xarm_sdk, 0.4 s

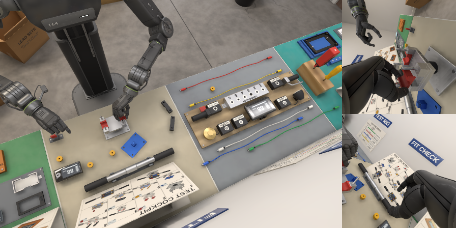R 475 -171 193, 44 24 -87, 76 42 50, 24, tips 13 14 104, 12 64 105, 5 37 62, -8 34 55, -18 33 50. L 485 46 113, 61 -14 -78, 0 98 -18, 12, tips 13 -23 104, 14 -56 105, 6 -38 53, -9 -36 47, -18 -35 43. Base. Camera 866 8 1015, -32 25 -92, 43 90 9
right.set_servo_cartesian([475.3, -170.9, 193.2, 149.9, 0.3, 119.0])
right.set_gripper_position(257)
right.move_thumb(12.8, 13.6, 104.0)
right.move_index(12.4, 64.2, 105.2)
right.move_middle(5.5, 36.9, 62.4)
right.move_ring(-8.3, 34.0, 55.1)
right.move_little(-17.8, 32.9, 49.7)
left.set_servo_cartesian([485.4, 45.5, 113.0, -167.4, 36.5, -172.1])
left.set_gripper_position(121)
left.move_thumb(13.4, -22.8, 104.1)
left.move_index(14.1, -56.0, 104.9)
left.move_middle(5.5, -37.8, 52.6)
left.move_ring(-8.8, -35.9, 47.1)
left.move_little(-18.5, -35.0, 42.7)
base.move(0.0, 0.0, 0.0)

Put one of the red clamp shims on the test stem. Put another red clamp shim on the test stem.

right.set_servo_cartesian([475.3, -171.0, 193.1, 149.9, 0.3, 119.0])
right.set_gripper_position(256)
right.move_thumb(13.2, 12.8, 104.0)
right.move_index(12.4, 64.1, 105.3)
right.move_middle(5.5, 36.9, 62.5)
right.move_ring(-8.4, 34.0, 54.3)
right.move_little(-17.3, 32.9, 49.0)
left.set_servo_cartesian([486.0, 46.1, 107.7, -168.1, 37.9, -173.1])
left.set_gripper_position(0)
left.move_thumb(16.6, -49.9, 93.1)
left.move_index(17.3, -29.5, 93.5)
left.move_middle(5.5, -37.3, 53.3)
left.move_ring(-9.0, -36.1, 47.1)
left.move_little(-18.2, -35.1, 42.6)
base.move(0.0, 0.1, 0.0)
